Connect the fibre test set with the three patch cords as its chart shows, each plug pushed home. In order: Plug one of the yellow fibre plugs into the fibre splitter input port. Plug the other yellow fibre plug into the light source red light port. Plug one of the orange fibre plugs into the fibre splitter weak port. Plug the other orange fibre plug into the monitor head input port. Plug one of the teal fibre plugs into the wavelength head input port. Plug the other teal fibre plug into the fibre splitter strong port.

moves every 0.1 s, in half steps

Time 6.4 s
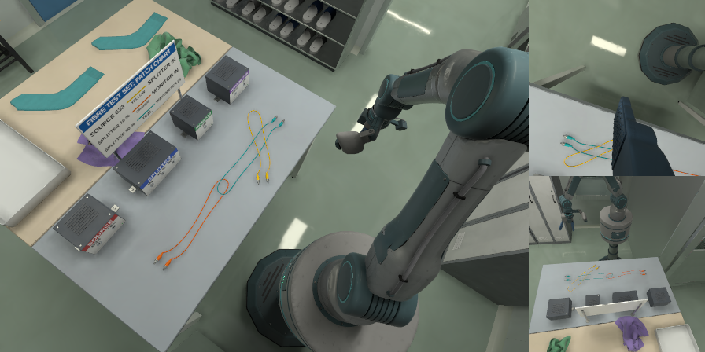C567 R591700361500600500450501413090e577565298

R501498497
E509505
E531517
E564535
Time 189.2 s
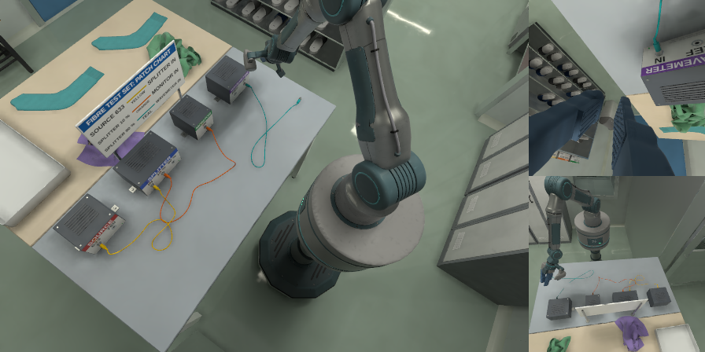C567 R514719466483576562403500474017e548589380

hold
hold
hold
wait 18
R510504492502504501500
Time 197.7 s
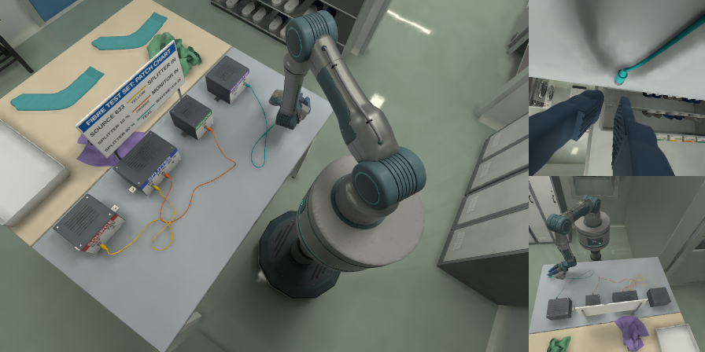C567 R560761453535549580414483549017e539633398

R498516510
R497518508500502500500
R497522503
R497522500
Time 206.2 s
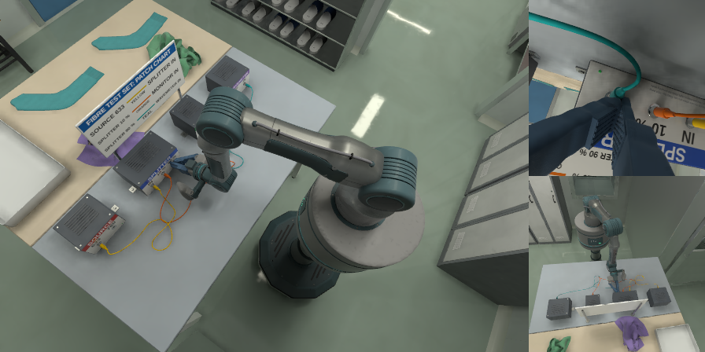C567 R427759364419544540455500410000e487636336

hold
hold
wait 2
R501496502500500500510
R501496502500500500509
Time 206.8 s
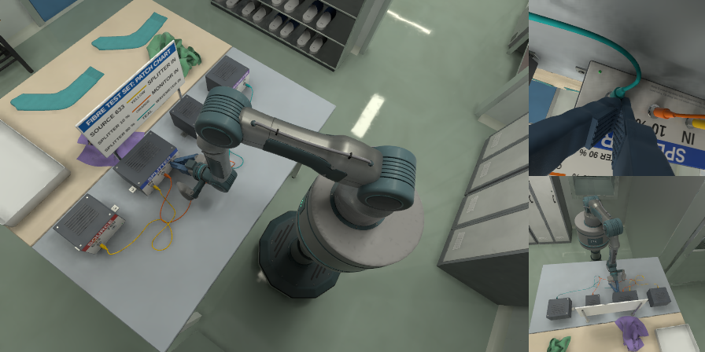C567 R427759364420544540455500410000e487636336

hold
hold
R501498502
R503500501501502502500
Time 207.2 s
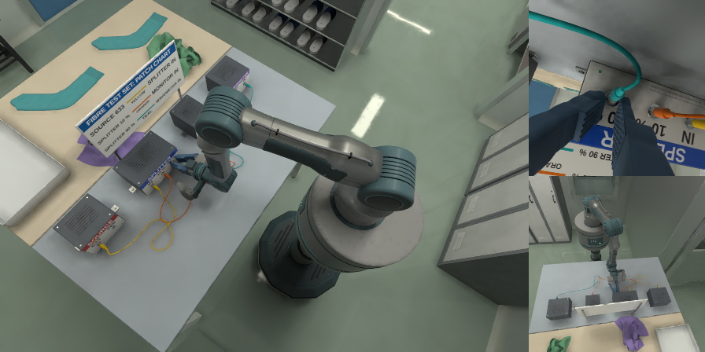C567 R427759364420544540455500410015e487636336

R504502500502506504500
R508504498502508504500
R510502497502508504500
R509502495502506504500
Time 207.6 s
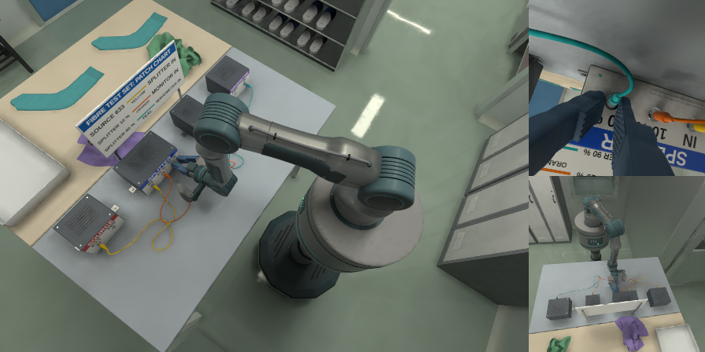C567 R428760364421541545451500413015e486638333

R507502496501504502500
hold
R503498501501502502500
hold
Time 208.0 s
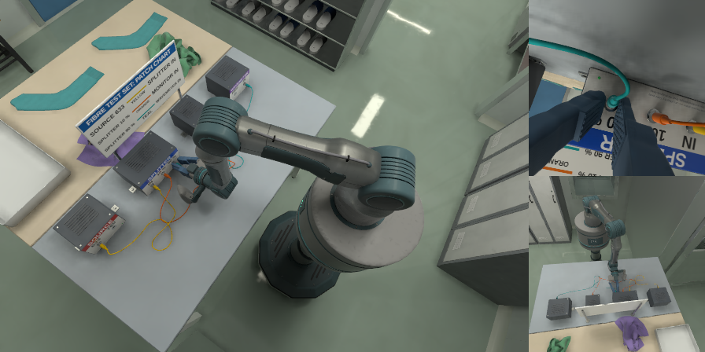C567 R429760363421540547449500414015e485639332

hold
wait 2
R502496499
R502494499
hold
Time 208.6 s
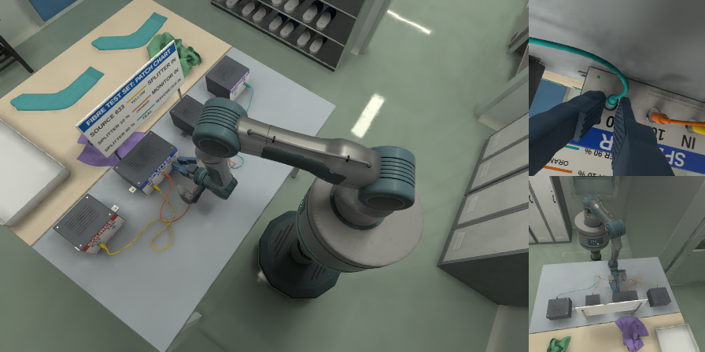C567 R429760363421540547449500414015e485639331

hold
hold
R503498501500500500485
hold
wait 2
